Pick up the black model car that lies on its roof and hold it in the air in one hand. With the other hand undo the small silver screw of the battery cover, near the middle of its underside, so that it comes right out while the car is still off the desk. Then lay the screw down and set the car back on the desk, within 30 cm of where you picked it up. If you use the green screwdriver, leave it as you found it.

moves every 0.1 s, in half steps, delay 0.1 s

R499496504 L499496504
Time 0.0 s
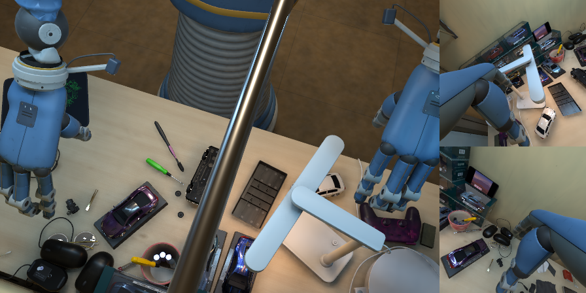C564 R429698332500600500468500405154t526483696i537667699m507668700r478668694e445545432 L591678334500600500532500595154t526517696i537333698m507332700r478331694e622517417

Li499500500m500503500
Li496500500m500531498r500517502
R497498503 Li493500499m501569477r500566490
Li491500499m503586440r502594454
Lm503562433r504580417
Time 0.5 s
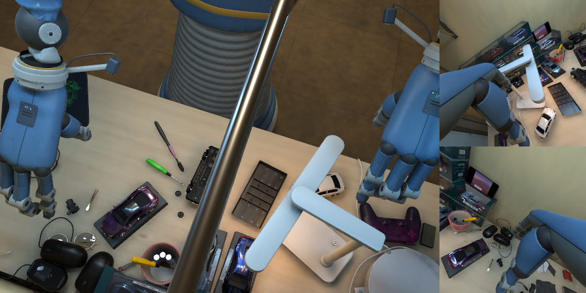C564 R429698332500600500468500405154t526483696i537667699m507668700r478668694e445545432 L591678334500600500532500595132t526517696i532334698m508386687r478378691e622517417

R499498504 Lm503527452r504537426
hold
Lm500502490r500499488
Lm500500493
L499496501r500500499
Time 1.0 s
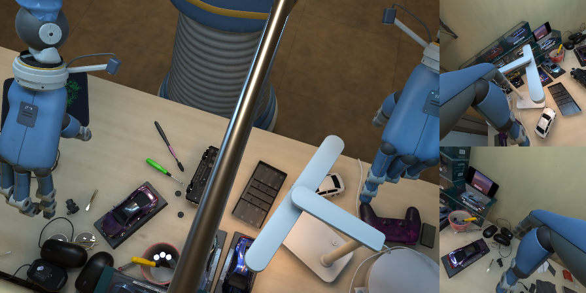C564 R429698332500600500468500405154t526483696i537667699m507668700r478668694e445545432 L591678334500600500532500595110t526518696i527333697m511430623r482435607e621517417

Ri501500500r500496501
Ri502500500m501500500r500461500
Ri504500500m503500500r501414474
Rm504500500r503408433
Rr504441423
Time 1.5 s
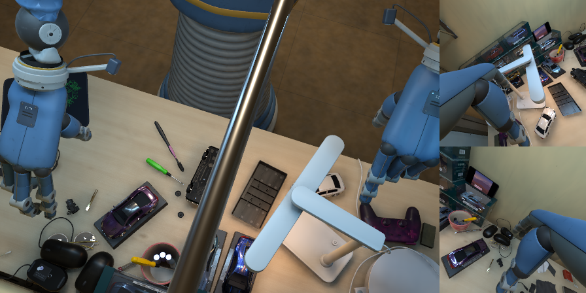C564 R429698332500600500468500405154t526483696i540667699m509668700r478601682e445545432 L591678334500600500532500595110t526518696i527333697m511430620r482436606e622517417

Rr503481446
hold
Rr500499490
Rt500501500i501498501m500499500r500501493 Lt500499500i500504501
R499498507499500499500t500509502i501487501m500491500 L496492510t500491502i500517502
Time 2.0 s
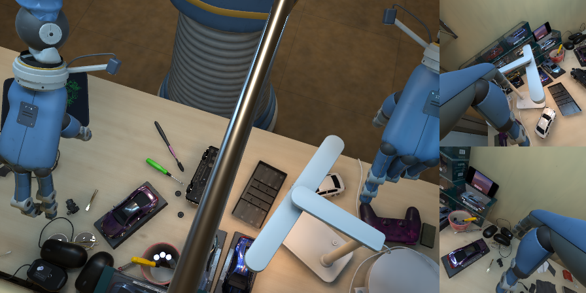C564 R429698332500600500468500405154t526482696i541667699m511668700r482564610e445545432 L591678334500600500532500595110t526518696i527333697m511430620r482436606e622517417

R499496513498500496500t500514502i500485501m500488500 L494486519500502500500t500486502i500519502
R500496521497500492500t500514502i500489500m500488500 L488474537497504500500t500486502i500515501
R503492530494500486500i500490499m500488500 L480460558496508502500i500512500
R505492539492500479500t500504500i500489500m500488500 L468454571496508502500t500496500i500512500
R507488546489502474500i500488500m500488500e345512537 L456454579496510502500i500511500
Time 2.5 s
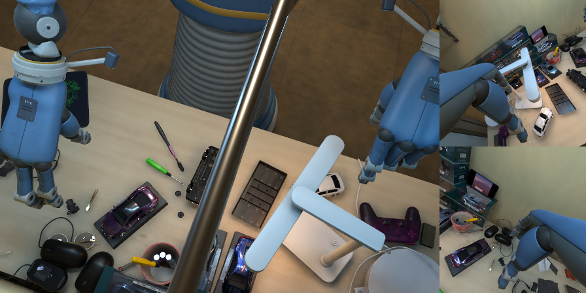C564 R430698335504600498468499405124t527499701i542647700m511651700r482565606e436543434 L589674340499600499535502594081t527501701i527358700m511430620r482436606e622515421

R508488551489502471500t500502498i500487500m500488500e337522546 L437466572497510500500t500498498i500512500
R511490553489500468500t500508499i500488500m500488500e336536553 L417482562t500492499i500512500
R512490552490500469500t500510500i500488500m500488500e339548559 L399498552501508501500t500490500i500512496
R511490550490500469500t500511500i500488500m500488500e350558561 L385508547501508501500t500489500i502512487
R509490549490500469500t500511500i500488500m500488500 L380512543t500488500i503512479
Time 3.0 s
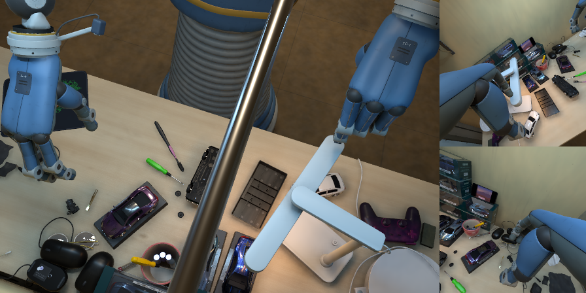C564 R433695344522597489467497406096t527507698i542628700m511632700r482565606e402546445 L573669353498600496540505592063t527493698i527378697m511430620r482436606e612507429

R512490552490500469500t500511500i500488500m500488500 L377512543499506501500t500489500i503510484
R513490555489500468500t500511500i500488500m500488500 L379514541499506501500t500489500i502510492
R513488555489500468500t500511500i500488500m500488500 L380518537497508503500t500489497i501510498
R511490553489500468500t500511500i500488500m500488500 L387526530t501488492i501506500
R512490549490500469500t500511500i500495500m500488500 L395536518499508504500t502487486i501505500
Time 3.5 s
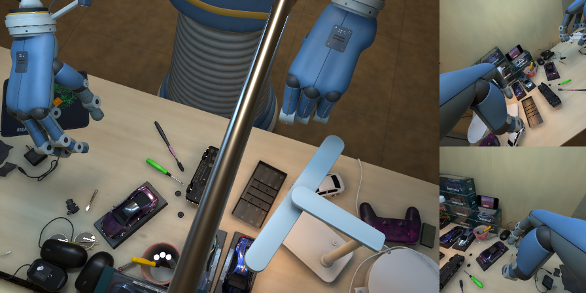C564 R437693354541589481465495406060t527524698i542608700m511612700r482565606e374560461 L548673361498600494543506590036t527475697i531396678m511430620r482436606e584506427

R514492550490500469500t500512500i500495500m500495500 L404546505t502487481i500504500
R515492552490500469500t500512500m500495500 L409556496499508504500t501489486
R517492553489502468500t500512500 L410564489499506504500t501492492i500502500
R517492553487502469500t500501500m500499500 L412568487496506504500t500494498
R515492549489500471500t500509498i499495499m500495498r500500498 L410568486496506504500t500494499
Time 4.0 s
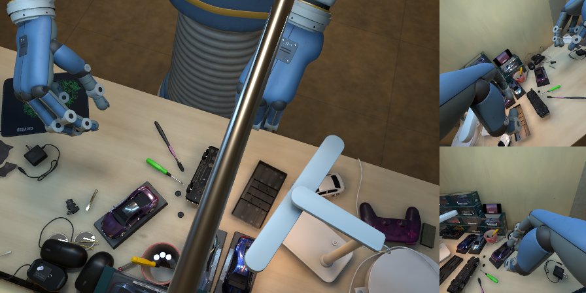C564 R441691364557577473463495407034t527542698i542602700m511602700r482565606e356579479 L527684361497600494547506588016t529457676i532400679m511430620r482436606e562515420

R514492545489500474500t499505500i500500499m501500500r500499500 L410568486496506504500t500493500
R510492536492500479500t500509498i500497499m500497499r500500499 L413566486497506503500t500496499i500502499m500500499
R508494526494500483500t501515496i499494498m500494498r500501496 L416566486497506503500t501494498i501506497m500500496r500499496e438576452
R506496517t500502500i500501501m499500500r500500501 L417564487494506503500t500500499i500502499m500500499r499500500e455576448
Rt500506499i500499500m500498499r500500498 L416566486494506503500t501497499i501504499m500500497r500500498e472578439
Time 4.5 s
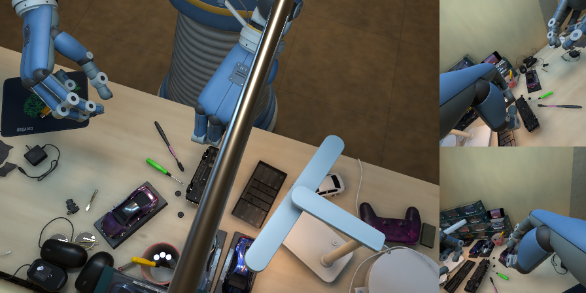C564 R443689371568566468462494408015t527555695i541596698m511597698r482565603e347596495 L508699359496600494551508586005t530448675i532404677m511430617r482435604e544529412

Rt499492503i501506502m500505502r500499503 L414566484494506503500t499501502i499496502m500500503r500500503e481582434
Rr500500502 L413568483496506504500t500501501m500500502e477588439
L411568485496506504500r500500502e481588440
Ri500501500 L413568486496506504500t500501500i500499500e483592444
R503496503m500501500 L420566487494506503500e494594441
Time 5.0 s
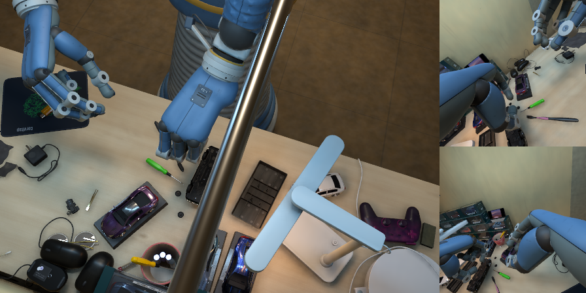C564 R444689372569565468462494408027t526548698i542602700m511601700r482565606e346599497 L489714356495600492554510583008t530449676i532401679m511430619r482435607e538545401

L433566488e492592449
L456564489e488586460
L474562493e487580467
L490558496497502503500e497576465
L499556499e515574457
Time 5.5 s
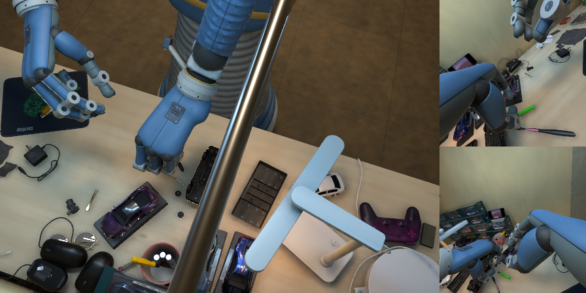C564 R444689372569565468462494408028t526548698i542602700m511602700r482565606e346599497 L477729354495599491556511582008t530449676i532401678m511430619r482435607e534561393

L503546497e525564458
L506534497e517554469
L504518498
hold
hold
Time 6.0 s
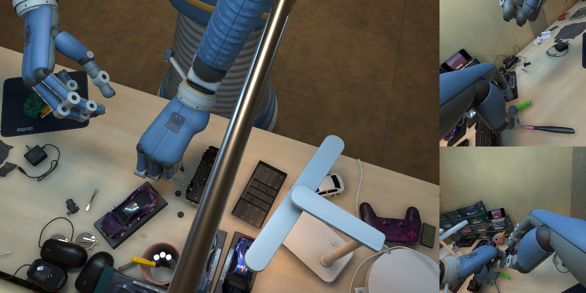C564 R444689372569565468462494408028t526548698i542602700m511602700r482565606e346599497 L477737353494599490557512582008t530449676i532401678m511430619r482435607e537572387

hold
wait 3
R504494501 L504496501
R507494504 L504494501
hold
R506496503 L504496501
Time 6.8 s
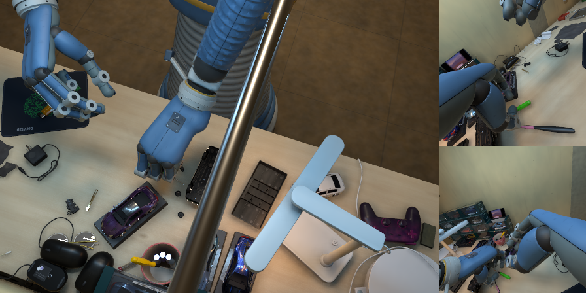C564 R444689372569565468462495408028t526548698i542602700m511602700r482565606e346599497 L477737353494599490557512582008t530449676i532401678m511430619r482435607e537572387

hold
R503496500
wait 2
L501500501
L501504501
L501516501
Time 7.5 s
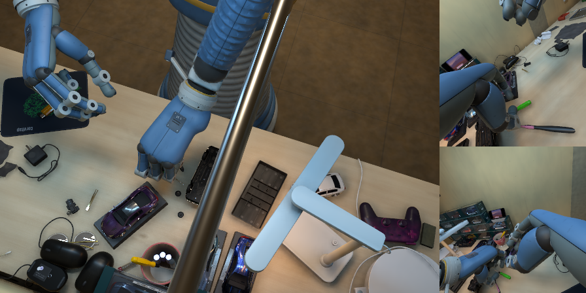C564 R444689372569565468462495408028t526548698i542602700m511602700r482565606e346598496 L477737353494599490557512582008t530449676i532401678m511430619r482435607e537572387

L501528501
L500534500
L501536499
L503532500
L503528500
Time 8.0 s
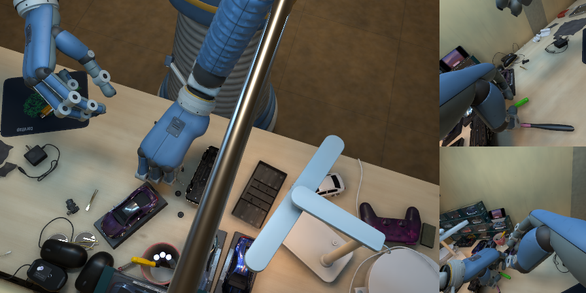C564 R444689372569565468462494408028t526548698i542602700m511602700r482565606e346598496 L477743353494599490557511582008t530449676i532401678m511430619r482435607e536578385

L501522501
L501516501
L503510503
L503512503499500501500
hold
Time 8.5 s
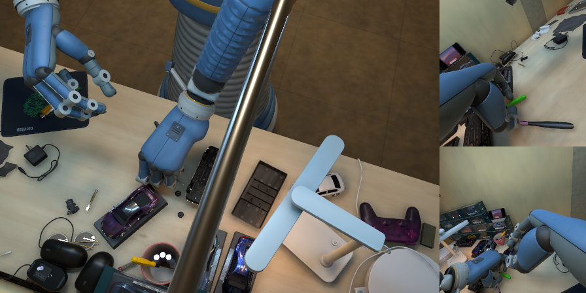C564 R444689372569565468462494408028t526548698i542602700m511602700r482565606e346598496 L476747353494599491557511582008t529449675i532401678m511430619r482435607e535582385

hold
hold
L504502504t500496501i500505500
L505496507
L505494507t500496501
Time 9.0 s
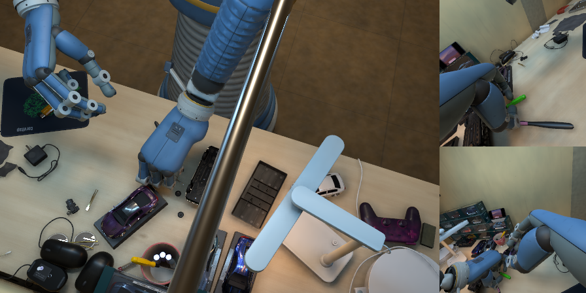C564 R444689372569565468462494408028t526548698i542602700m511602700r482565606e346599496 L476747353494599492557510582006t529448675i532401678m511430619r482435607e535581385

Lt500497500i501505500
L503496503i501505500
Lt500497500i501505500
Lt500497500i500505500
Lt500501500i500501500
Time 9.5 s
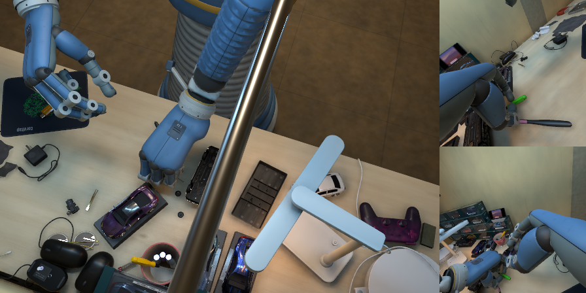C564 R444689372569565468462494408028t526548698i542602700m511602700r482565606e346598496 L477747354493599490557512582000t530443676i533409679m511430619r482435607e536582385

Lt500499499i500502499m500500499r500500498
Lt501496498i501504497m500500495r500500495
L503496503t501494497i501506496m500501495
L503492503i501505497m500501495r500500495
L501482501t501493497i501506497m500500495r500500495
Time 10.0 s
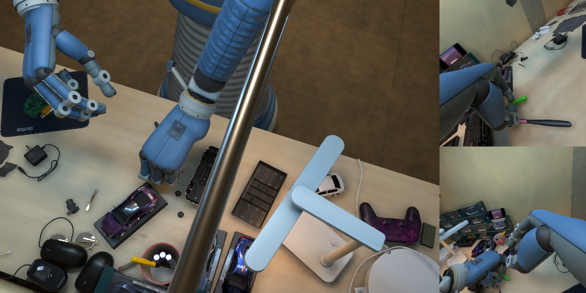C564 R444689372569565468462494408028t526548698i542602700m511602700r482565606e346598496 L477747354493599490557512582000t529443676i533411678m511430615r482435603e536582384

L503472500501500501500t501493498m500500495
L503458500503498506500m500500495r500499496
L507444501508496510500m500500495r500499496
L510434501512494516500
L514426499517492523500m500500495r500499496
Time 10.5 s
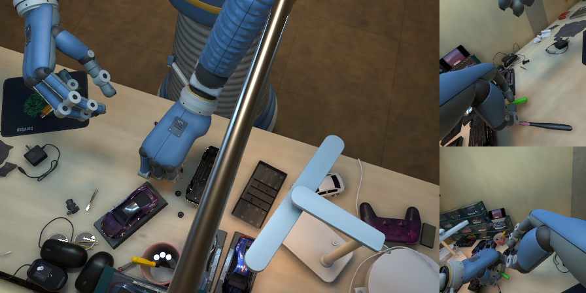C564 R444689372569565468462495408028t526548698i542602700m511602700r482565606e346599496 L477741354491599491555512582000t529442676i533411678m511431608r482434596e539577384

L517426499521492530500
L518428501523490534500m500499497r500499497
L518438501526490537500m500498498r500498498
L516450501526488537500
R506498500 L517462499526488537500
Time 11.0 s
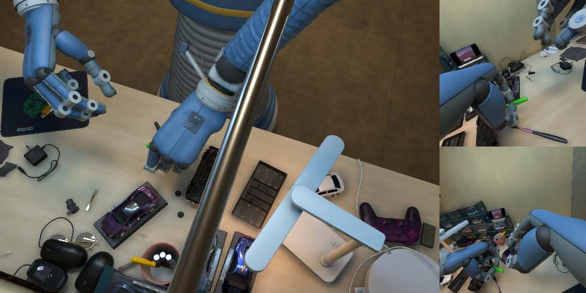C564 R444689372569565468462494408028t526548698i542602700m511602700r482565606e346599496 L479726355472596503547511587000t529442676i533411678m511430602r481433591e564570376

R513502498 L516468501526490537500
R526508492 L516470501525490538500
R545516486 L517470499525490538500
R564526477 L516472501523490537500
R581536471e532544411 L516474501521490533500e596568498
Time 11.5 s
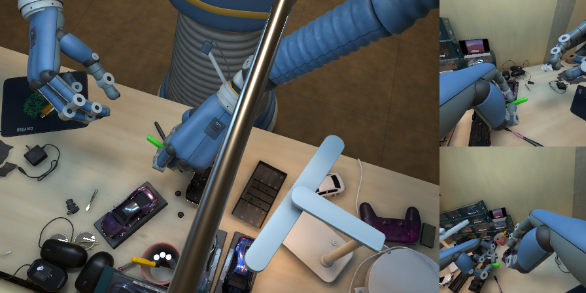C564 R448690371569565468462494407028t526548698i542602700m511602700r482565606e347600493 L480719355449584516538505592000t529442676i533411678m511429602r481431590e595581370

R588538469e536550406 L513480501518492527500e599576504
R582536472e538546413 L507484501514494521500e577566505
R564528477499502499500e533534430 L507492501e563556505
R546518485e527526449 Le527534503
R526508492e518520468 L503494503
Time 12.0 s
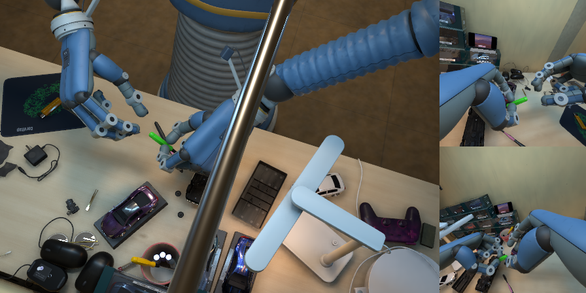C564 R464698364569565469463495407028t526548698i542602700m511602700r482565606e354607476 L481715355434572523532500595000t529442676i533411678m511429602r481431590e614593370

R513502498e512512481
R504498501 L500496503500500503500
hold
hold
hold
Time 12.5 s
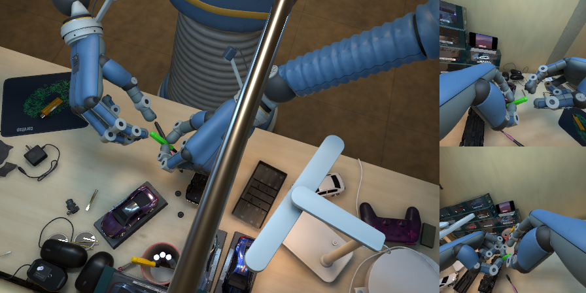C564 R467699363569564468462495408028t526548698i542602700m511602700r482565606e355609472 L481714355433571523532500595000t529442676i533411678m511429602r481431590e617595370

hold
hold
R499498501
R497498503 L497496503
hold
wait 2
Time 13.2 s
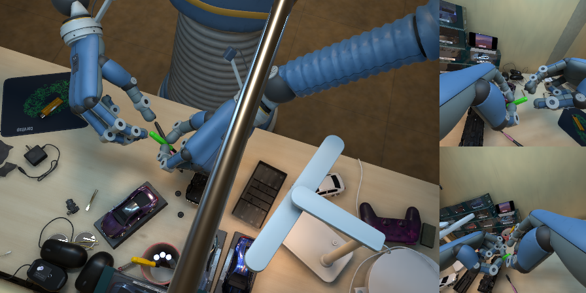C564 R467700363569564468462495408028t526548698i542602700m511602700r482565606e355609473 L481714355433570523532500595000t529442676i533411678m511429602r481431590e617595370

hold
R503500500
R506502500499500499500
R511510497498500496500
R517516496497500494500 L500498503
R522522493497500492500
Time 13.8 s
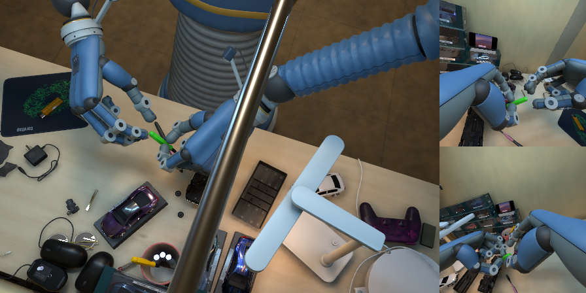C564 R467700362570564468462495408028t526548698i542602700m511602700r482565606e355611473 L481714355433571523532500595000t529442676i533411678m511429602r481431590e616595370

R524524492497500492500
R524524492497502492500
R521522495497502492500
R515516495
R511510497
